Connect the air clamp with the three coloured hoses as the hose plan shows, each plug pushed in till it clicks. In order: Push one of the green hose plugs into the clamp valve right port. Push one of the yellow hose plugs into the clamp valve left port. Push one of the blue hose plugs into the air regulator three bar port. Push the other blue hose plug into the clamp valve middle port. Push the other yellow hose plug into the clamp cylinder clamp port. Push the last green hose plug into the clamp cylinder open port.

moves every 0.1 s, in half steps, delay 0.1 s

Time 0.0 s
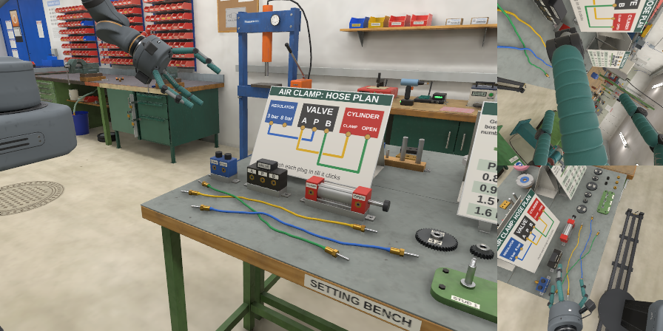C519 R470530479581557489535468588128e389443455

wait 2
R500504506502500501500
R501512515508500502500
R503520524511502506500e512506514
R505528531515504507500e520504523
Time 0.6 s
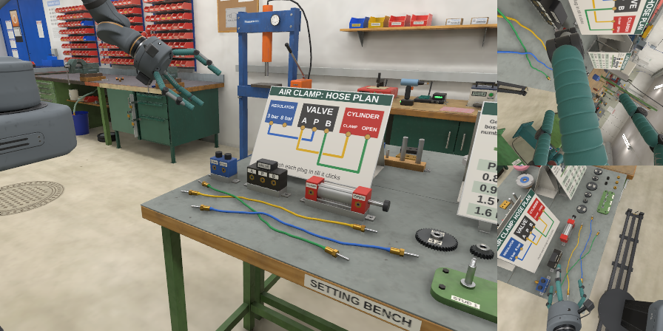C519 R471532481581559491535465587128e389444456

R506538542518504508500e524508529
R506546548524504512500e529512528
R504552554527506515500e533510529
R501558557529508520500e540512534
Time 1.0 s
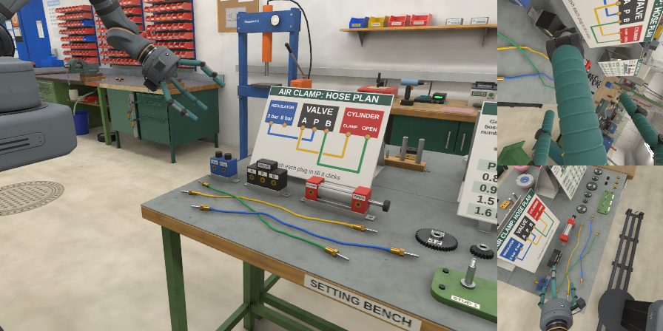C519 R472541490576565497541455579128e394446462

R501566561533510523500e544518533
R499570563534512525500e553518538
R494574559535516530500e559518538
R491578556535520534500e561520532
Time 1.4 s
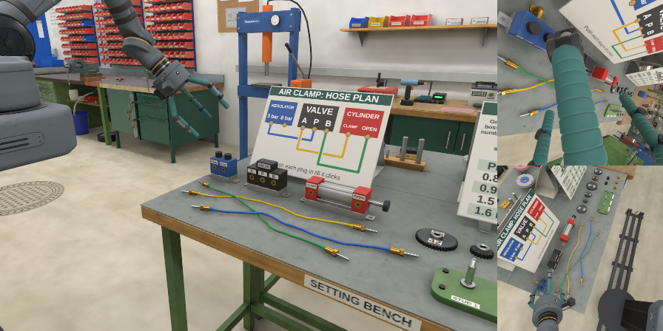C519 R472555503565576507557446562128e404450470

R488580551534522538500e565522527
R484578545532526544500e574526526
R482574536531530548500e582524520
R483568528529534547500e582522513
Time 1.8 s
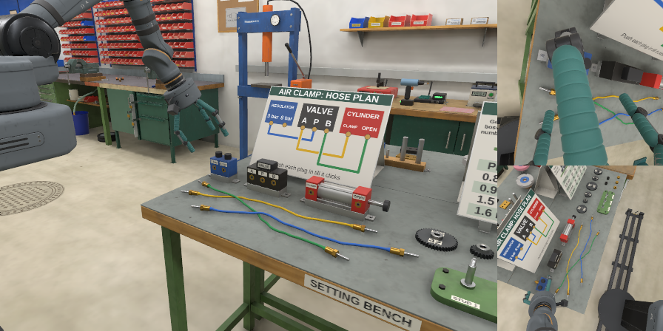C519 R469572514544589516581454536128e418455477

R488556519527536548500e587524505
R493542515524538550500
R501528509522538551500
R509516505520536550500
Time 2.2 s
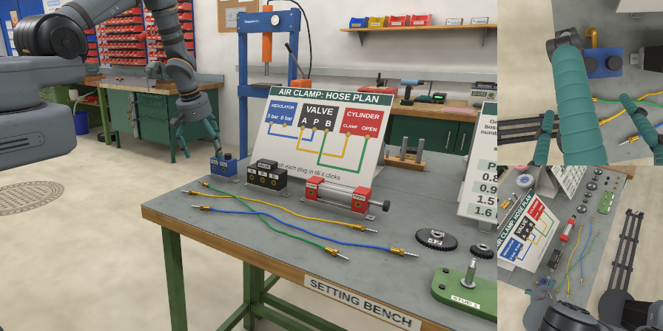C519 R467584517518595524598481503128e436460479

R516506497518536550500
R514498488514534549500
R514492483511534545500
R514488475509532545500e577514449
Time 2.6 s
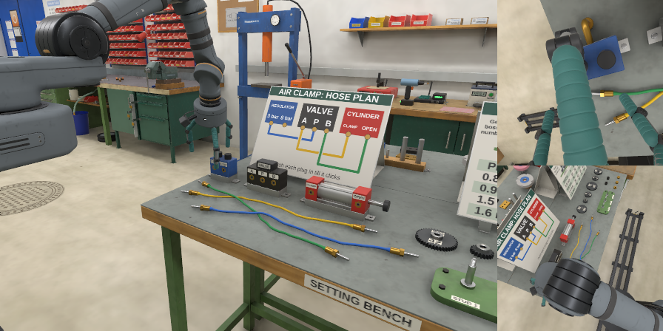C519 R469585516493594534595517475128e454463472

R514484469506528542500e577512443
R518480462504524539500e569510440
R518478457503520537500e561510442
R517476459500516532500e554512442
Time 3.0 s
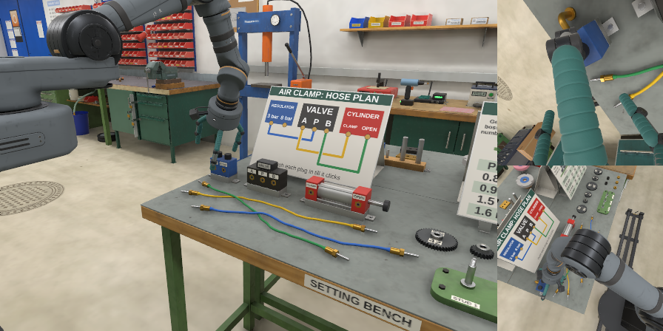C519 R473582508474588540579544457128e469466461

R517478459500512527500e545508445
R518480455499510523500e538506447
R515480459500508519500e532506452
R512482462499508516500e527504456
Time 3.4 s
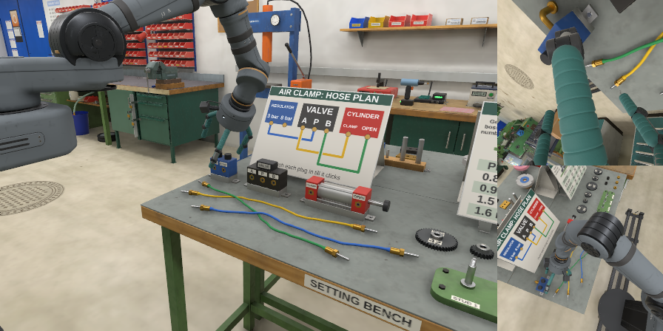C519 R476577499462582543566557450128e478467449

R511486466498506514500e522504465
R509490471498504512500e518506470
R507492477499502508500e514504477
R503494484498502506500e507502483
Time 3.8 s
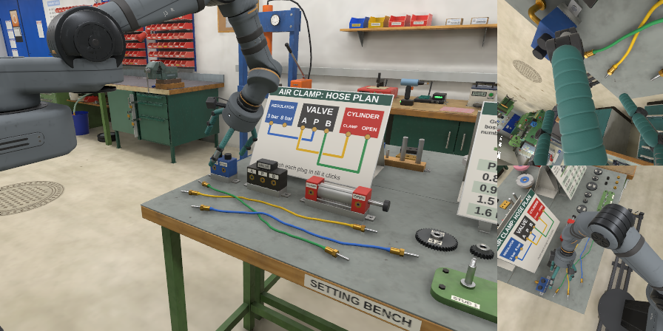C519 R478574492456578544558562447128e483468441

R501496492
R501498496
hold
hold
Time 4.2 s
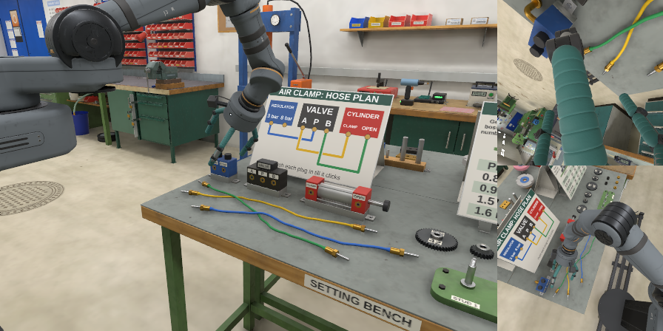C519 R478573490455578543556563446128e484468438

hold
R497506501500500500460
R496514501500500500460
R493524502500502500460
R493532502500504500460
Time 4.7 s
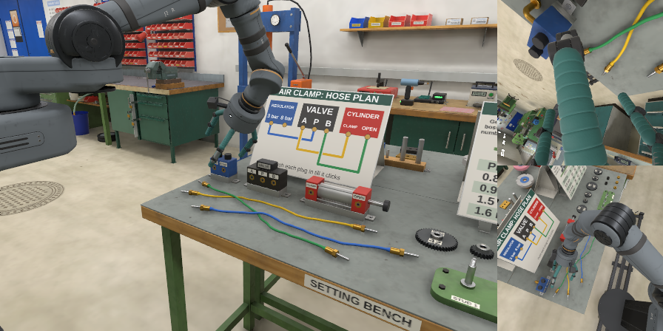C519 R478575490455578543556563446121e484469439

R491538501500502500460
R491540501500502500460
R491540501500504500460
R489540501500504500460
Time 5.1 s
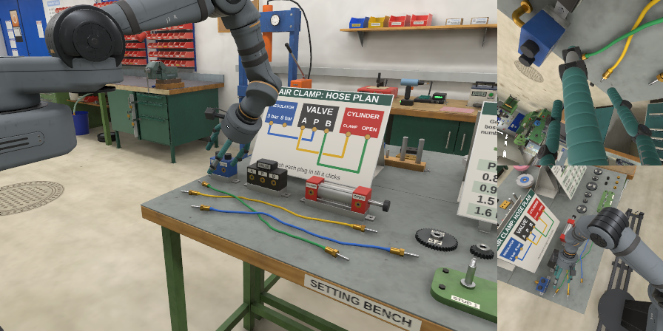C519 R476583491455578544555563445086e485474441

R489540501500502500460
R491536503500502500460
R493526502500502500467
R496516501
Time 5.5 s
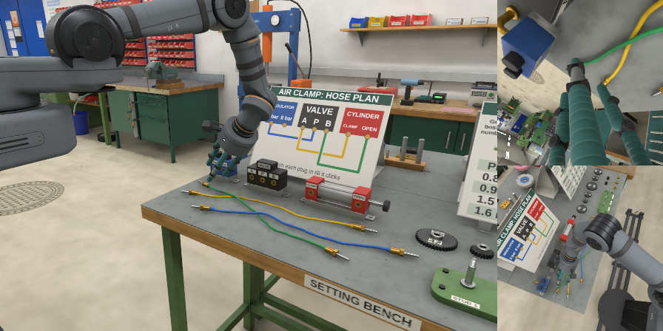C519 R474591491456577545553563444050e486481443

hold
R500502500
hold
hold
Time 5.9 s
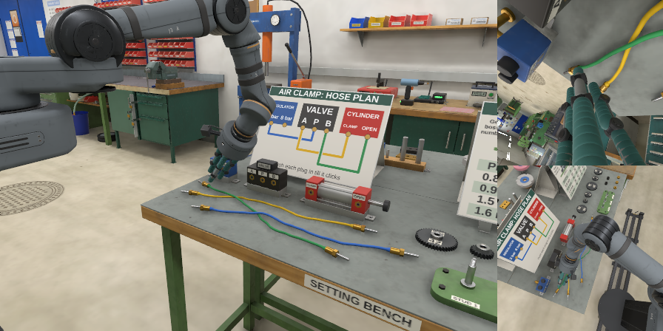C519 R473593491456577546553563444026e486483443

R491508510
R482518517501502498500
R475528526
R476532528
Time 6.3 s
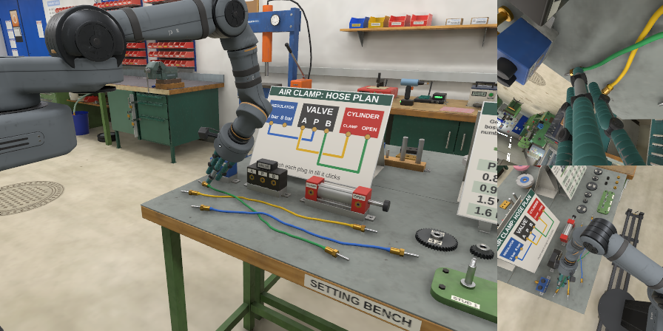C519 R471596494457578546553563444026e485484445

R484530518
R493526508
R499518502
R503510499
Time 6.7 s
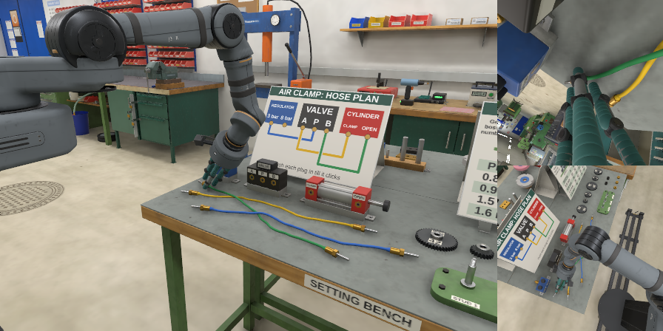C519 R468602497457578546553563444026e483490450

R503504499
hold
R502504501
hold
R502504501498500499474
R502506501
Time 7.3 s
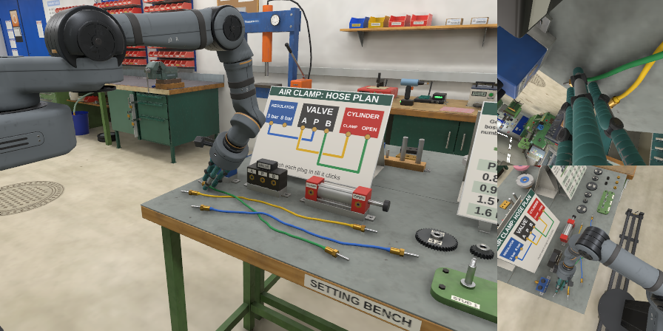C519 R468602497457577546553563444026e484491450

R500506500501502498500
R501504503503502499500
hold
hold
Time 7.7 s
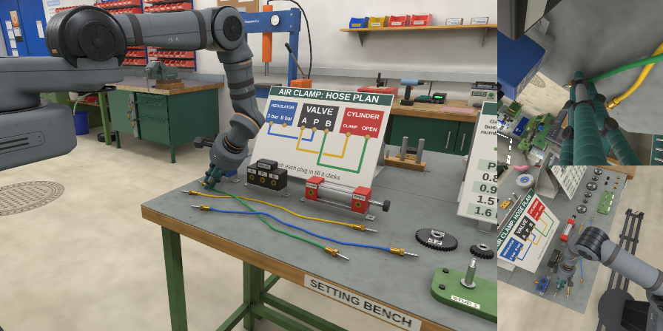C519 R468603497457578546553563443013e484491450

R500498500
R500488500
R501474496500504500500
R508458482500520500500
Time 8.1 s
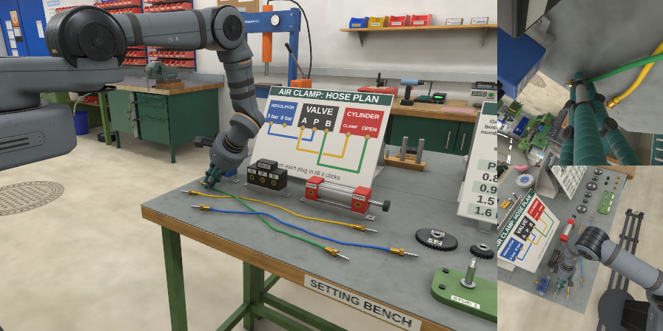C519 R468602497457578547553563443011e483490450

R518448464502536501500
R540456448504548501500
R562474438503554503500e518472424
R580490433503556503500e527490422
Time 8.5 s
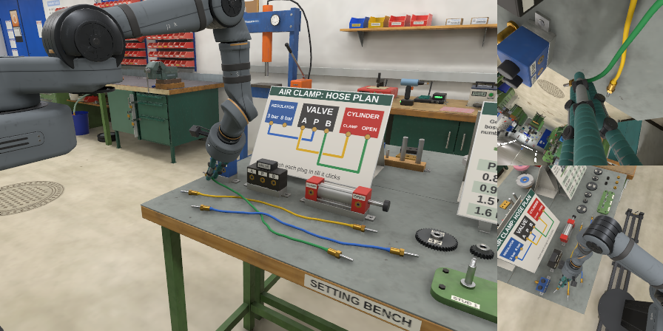C519 R472593490471577556538564433011e484478442

R586498433504556501500
R586502439502558501500
R585504443502558501500
R582504446503558499500
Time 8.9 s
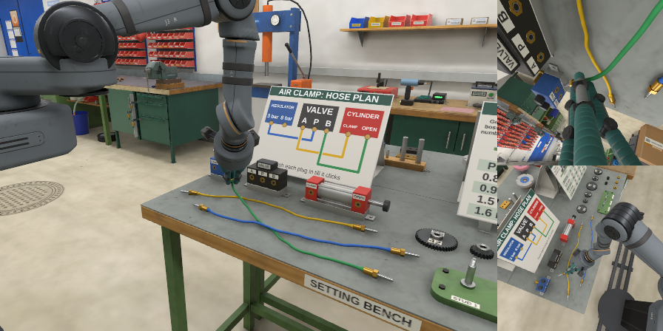C519 R489591476496575566506566425011e490477427

R576504453503556499500
R558506468502558501500
R538508485502556501500
R517508499501546498500
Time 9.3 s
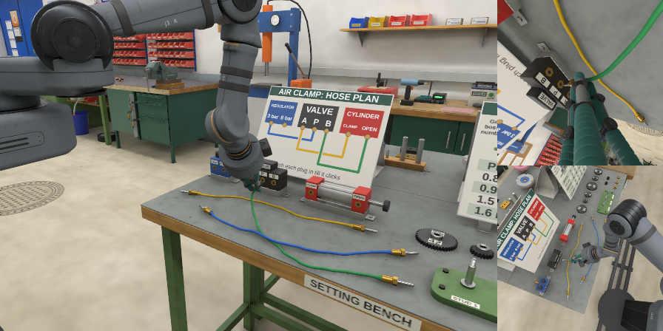C519 R505592466523574563474567431011e492479423

R503506505501532498500
R496504505500518500500
R497500503500506500500
hold
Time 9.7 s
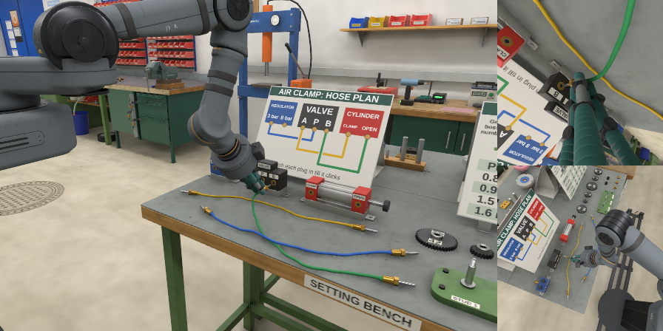C519 R507593466539573555458568440011e488482433

hold
R499500504
hold
R499500502
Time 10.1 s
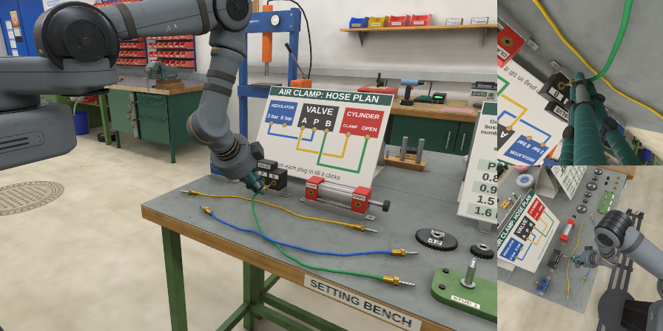C519 R507593466539573555458568440011e487482433

R499500502
hold
R499500502
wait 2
R503500505
R507498511500502500500
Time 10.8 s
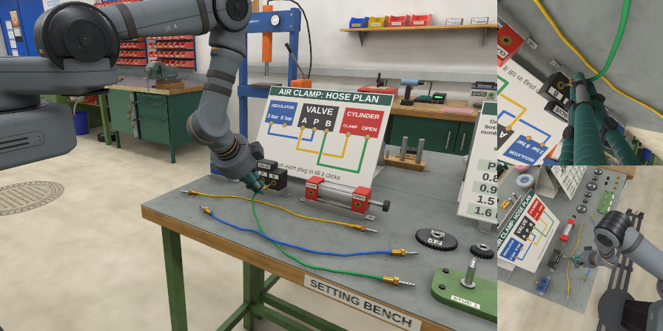C519 R507593466539573555458568440011e487482434

R508498515
R508500513497502501500
R510500514
R512498516
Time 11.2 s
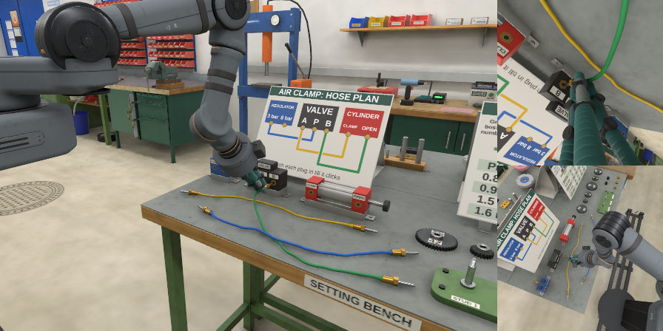C519 R509593469539574555457567440011e486481435

hold
hold
R500500500
hold
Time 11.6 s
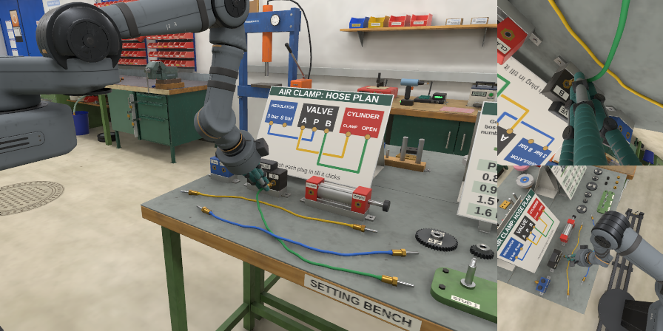C519 R510593471539574554457567440011e486480436

hold
R506500508
R513500519
R518500529
R524498537
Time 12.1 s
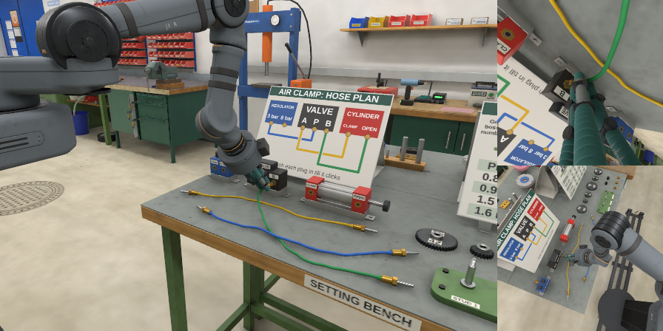C519 R511593472539575554456566440011e486480437

R524498537503500497500
R526496542
R521498534
R515496526
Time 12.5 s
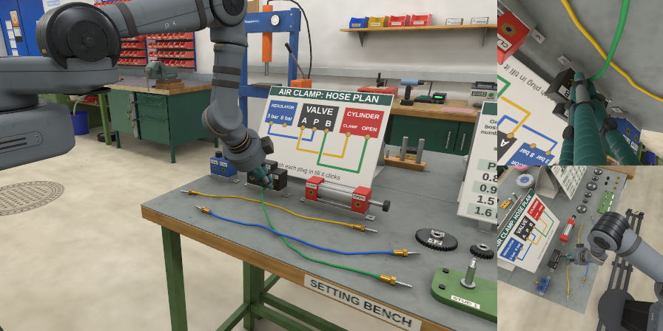C519 R514594475539576553455565439011e486479438

R505496510
R495496494
R493498489
R493498489
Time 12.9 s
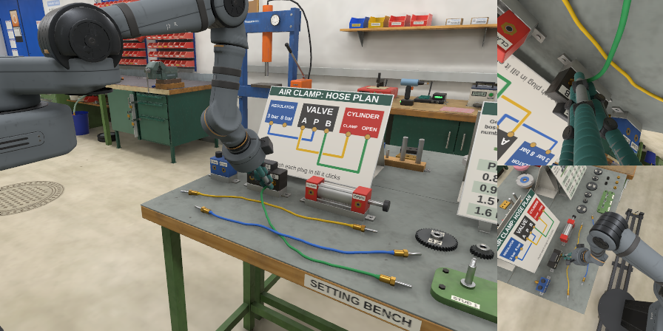C519 R514593475540574554456567440011e486480438

hold
R492498491
R492498491497500501515
R492496491
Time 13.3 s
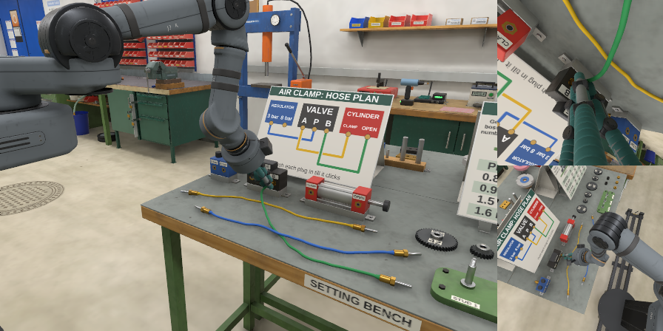C519 R513593475540573555457568441010e486481438

R496490492
R495478490500496500500
R488460486500490500500
R481452486499474502500
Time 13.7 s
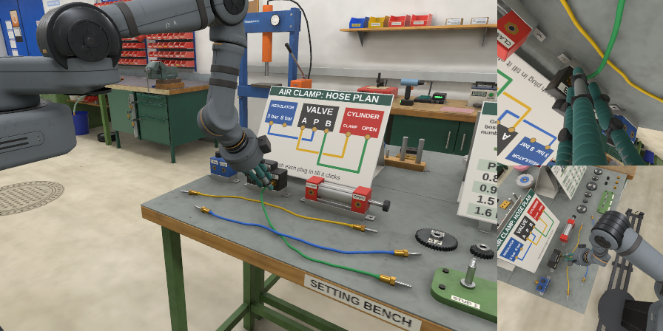C519 R512591473539574555458567439026e486478436

R476458488499458502500
R472476495500448500500
R467490506498444499500
R460498513497442501500
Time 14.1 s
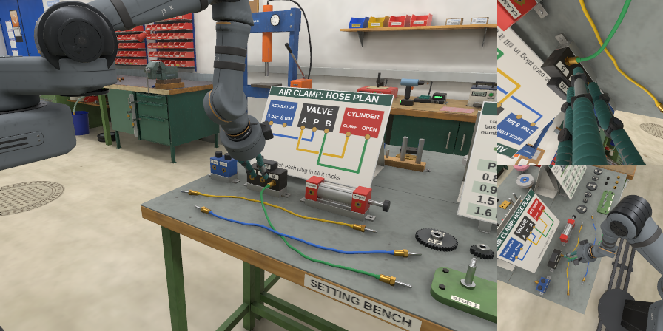C519 R507582471524574563476567430026e488469425

R458498514497442501500
R457498511498444499500
R456498513500444500500
R456498513498444499500
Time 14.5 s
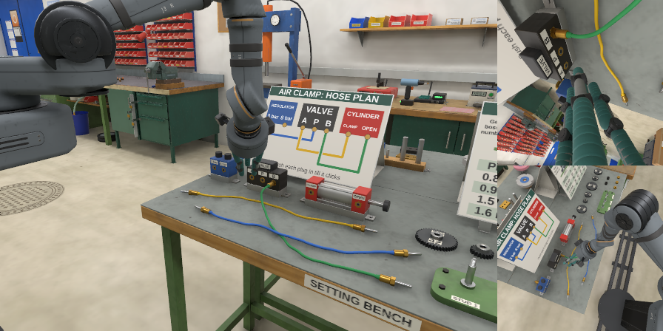C519 R498582474496575566507566425026e490468421

R456498513498444499500
R453498515498444499500
R453500515497444501500
R453500515498444499500
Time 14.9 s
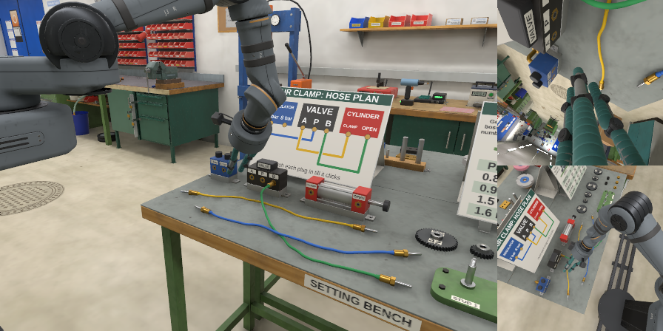C519 R488581477471576558537565434026e491470425

R454504513498444499500
R451516514498444499500
R451530514498446499500
R454542513498446499500
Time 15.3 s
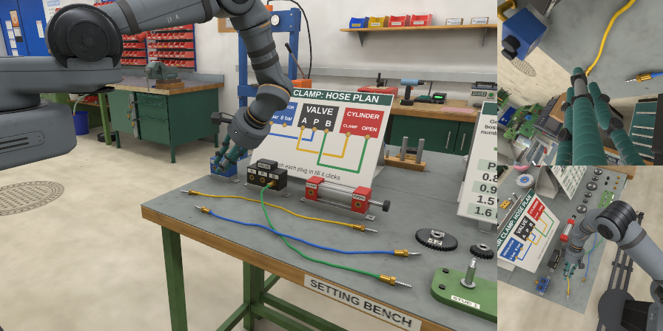C519 R478583480450577539562564454026e489476435

R461548511498450499500
R473540506498464499500
R484526503499480497500
R494510500501492498500
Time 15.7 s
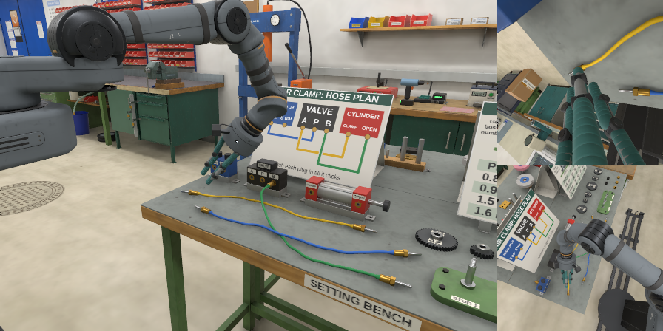C519 R470592482439577518574563477026e486488447

hold
hold
R499500502500500500500
hold
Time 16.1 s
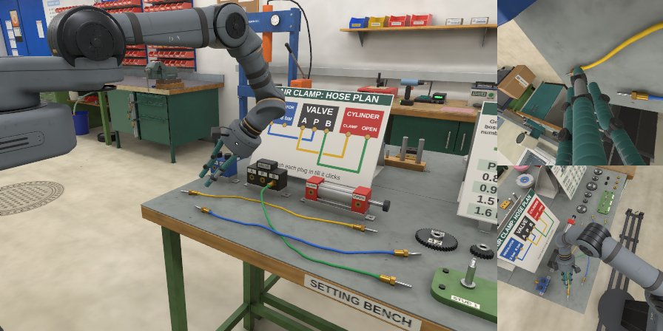C519 R470593482439578516575563480026e486489448

R500502500
R491508501
R479516502
R468528502500498500500
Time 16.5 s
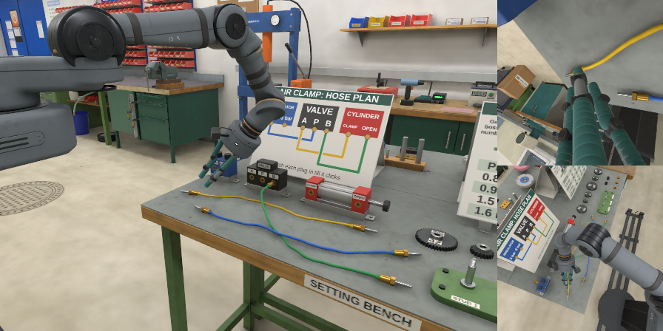C519 R469594482439578516575563480026e486490448

R465534504
R476534503
R491528501
R499520502
